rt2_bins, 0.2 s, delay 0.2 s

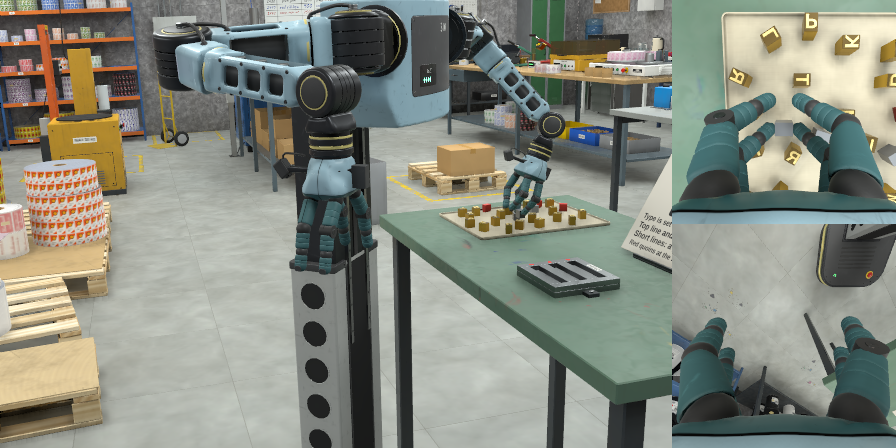R 150 -480 1071, 0 0 -100, 0 100 0, 112, tips 19 -66 131, 19 66 131, -19 66 131, -19 -66 131. L 157 484 914, -31 -29 -90, -67 74 -1, 15, tips 19 16 131, 19 -16 131, -19 -17 132, -19 17 132. Base. Camera 627 -1361 1369, -46 85 -25, 88 46 -4

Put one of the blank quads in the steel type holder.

0 128 128 128 128 128 128 0 128 128 128 128 128 128 128 128 128 128 128 128 151 93 133 132 129 88 220 128 128 128 128 128 128 128 128 128 128 128 128 128 128 128
